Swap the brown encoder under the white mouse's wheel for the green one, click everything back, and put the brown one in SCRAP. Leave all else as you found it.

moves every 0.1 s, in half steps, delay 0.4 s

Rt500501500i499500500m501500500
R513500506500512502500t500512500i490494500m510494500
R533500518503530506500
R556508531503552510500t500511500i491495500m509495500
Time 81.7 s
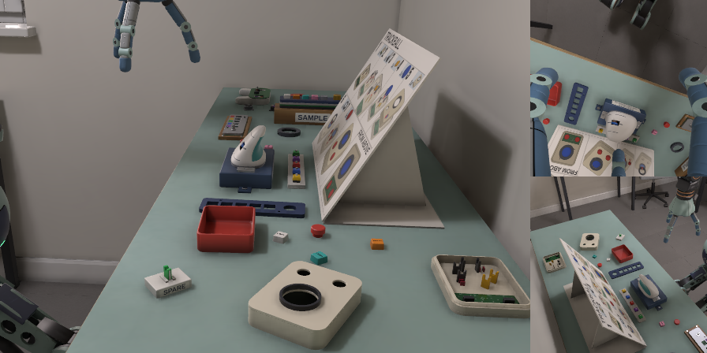C520 R451535486500600500521500598142t500418647i571541647m429541647e367451481

R572522541504572514500t500507499i491495499m509495499
R581532546504582516500t500506500i491495500m509495500
R583536546502586518500t500505500i491495500m509495500
R583536546498588518500t500506500i490494500m510494500
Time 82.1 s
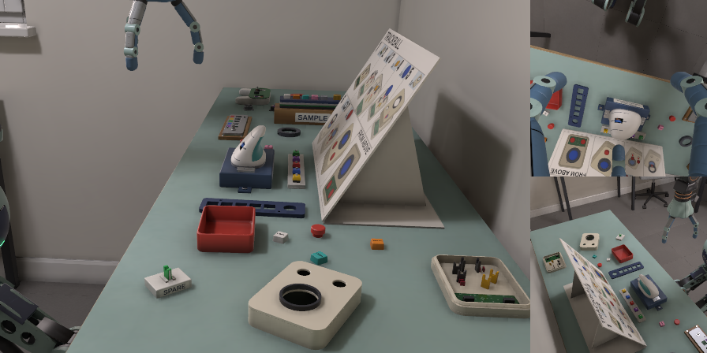C520 R457536490496600501542500591124t500430647i561535647m439535647e376452482

R581536546497586521500t500507500i490494500m510494500
R583536548495588523500t500508500i490494500m510494500
R585538546491586525500t500508500i490494500m510494500
R578534542489578524500t500508500i491495500m509495500
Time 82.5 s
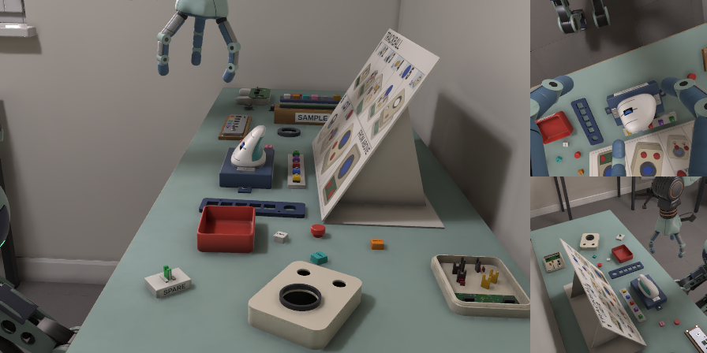C520 R474543500485599508587509548104t500437647i551529647m449529647e400461485

R570530539489570522500t500508500i496498500m504498500
R554524531490554517500t500508500i497498500m503498500
R541518523492540513500t500502500
R526512515495526509500t500513498i480488495m520489495
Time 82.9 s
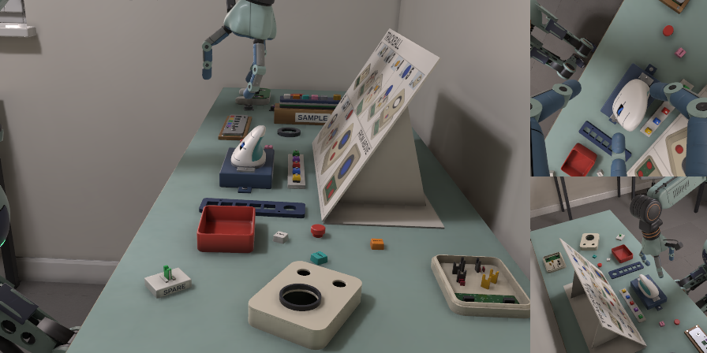C520 R492550510474595514595528486079t500447647i539522647m461522647e423479490

Rt500505500i499499500m501499500
R502500500500502500500t500505500
hold
hold
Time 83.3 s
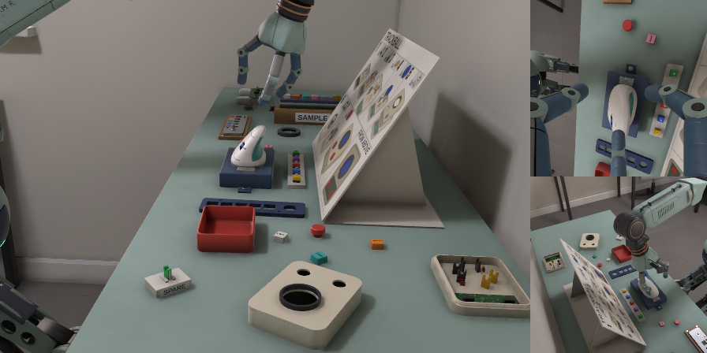C520 R501554516468593517582536456066t500454647i534519646m466519646e435495493

hold
B500499501
B501496504
B503492507
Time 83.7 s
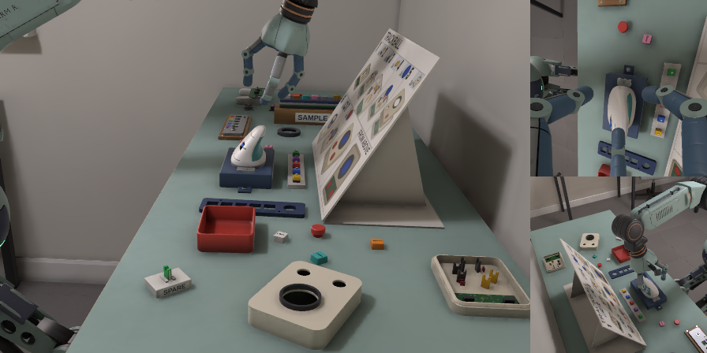C520 R502554516468593517582536455065t500459647i535520647m465520647e436495493

B505487511
B506483514
B507479518
B508476521
R500500500 B509474524
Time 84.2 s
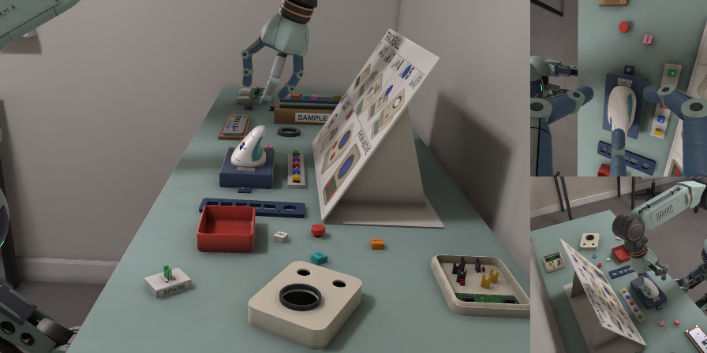C520 R501554515468593517582536456065t500459647i535520647m465520647e436495491

B511471526
B512468528
B513465530
B513464531
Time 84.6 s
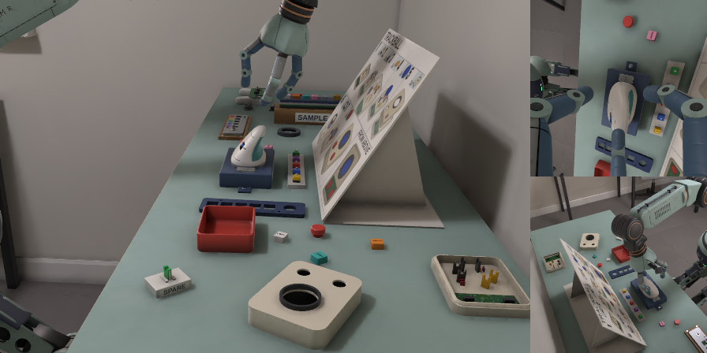C520 R501554513467593515585536461065t500459647i535520647m465520647e437495485

B513464532
B513464533
B514463533
B514463532
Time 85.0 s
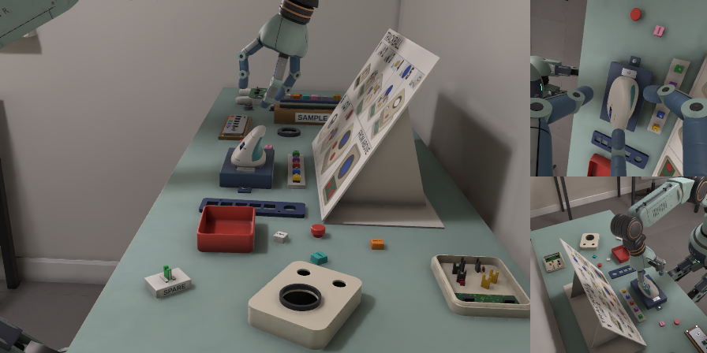C520 R500554510466593512588536468065t500459647i535520647m465520647e439495476

B513463532
B512464532
B512466530
B512469528
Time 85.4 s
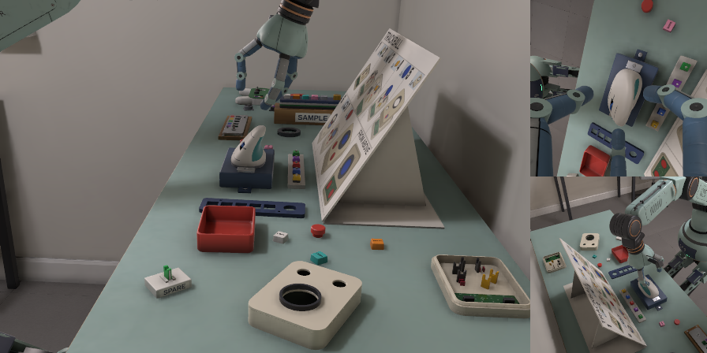C520 R499554506465593508591536477065t500459647i535520647m465520647e442495466

B511471526
B509474523
B508477520
B507480517
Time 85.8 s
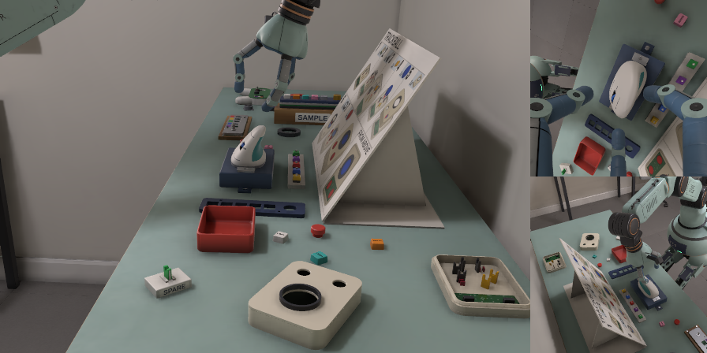C520 R499554503464593505592536486065t500459647i535520647m465520647e446495457

B506483515
B504487511
B503492507
B501496504
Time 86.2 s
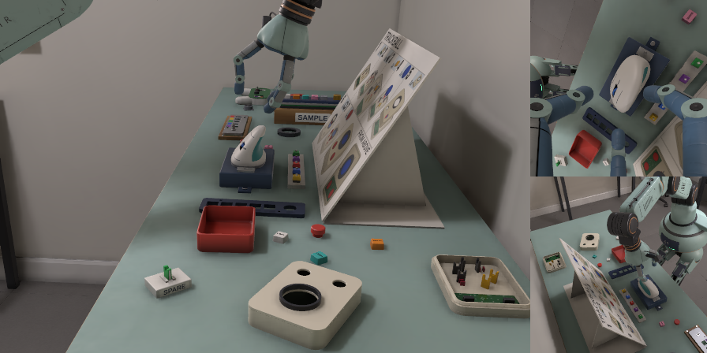C520 R499554500464593503593536492065t500459647i535520647m465520647e449495452

hold
hold
hold
hold
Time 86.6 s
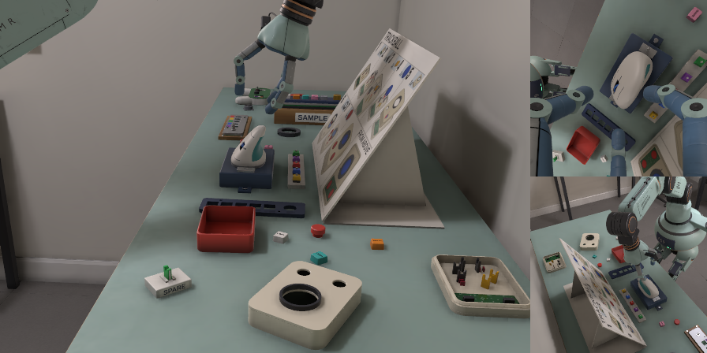C520 R500554499464593502593536495065t500459647i535520647m465520647e450495450

R502504500
R505522505
R509542509
R509558511
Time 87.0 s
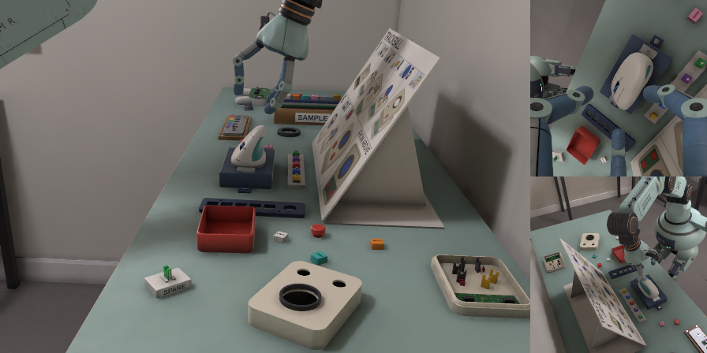C520 R499554499464593502593536495065t500459647i535520647m465520647e450495450

R505564509
R499560508
R493548505
R490536501
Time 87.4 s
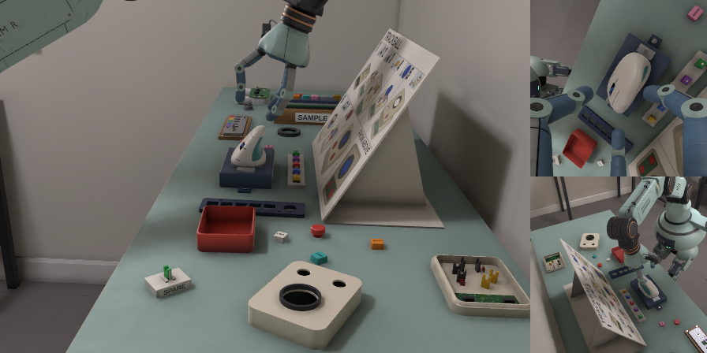C520 R501561500464593502593536495065t500459647i535520647m465520647e452499451

R490524499
R494512499
R498504500
hold
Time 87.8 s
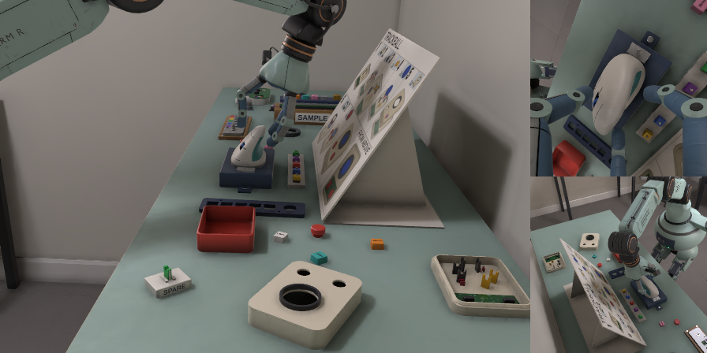C520 R500573502464593501593536495065t500459647i535520647m465520647e452501452

hold
Rt500505500i495498500m505498500
hold
R500500502t500505500i495497500m505498500
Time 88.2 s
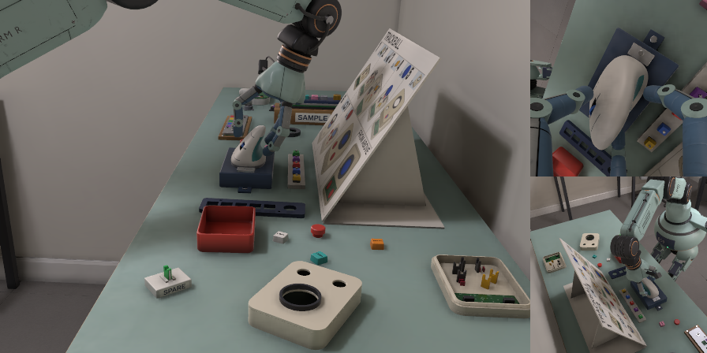C520 R499575502464593502593536495065t500459647i535520647m465520647e452500452

Rt500505500i495497500m505497500
Rt500505500i495497500m505497500
Rt500505500i495497500m505497500
Rt500505500i495497500m505497500
Rt500505500i495497500m505497500
